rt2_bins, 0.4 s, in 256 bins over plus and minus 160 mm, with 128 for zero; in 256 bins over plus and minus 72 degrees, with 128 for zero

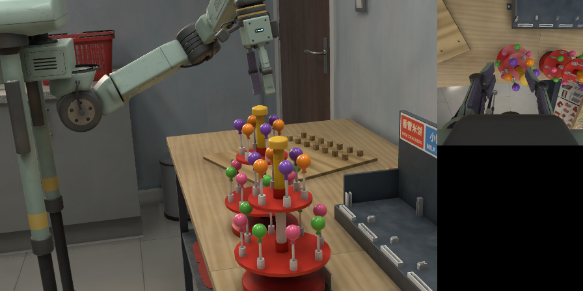R 653 -316 311, 12 -12 -99, -2 -99 12, 60. Base. Camera 358 -1520 544, 14 95 -28, 98 -17 -6

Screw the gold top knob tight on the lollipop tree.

0 144 156 130 123 122 128 127 128 128 128
